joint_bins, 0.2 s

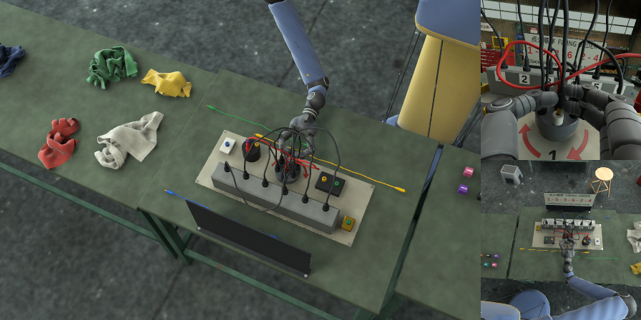R joints 37 61 -104 104 70 -18 141, 710 -403 967, 99 9 -5, 9 -99 5, 7, tips 0 -16 157, 15 14 160, -15 14 160. Torso joints 932. Base. Camera 1499 11 2623, -36 -31 -88, -50 86 -9

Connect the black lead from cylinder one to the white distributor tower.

128 127 128 127 128 128 128 0 128 128 128 128 128 128 128 128 128 128 128 128 128
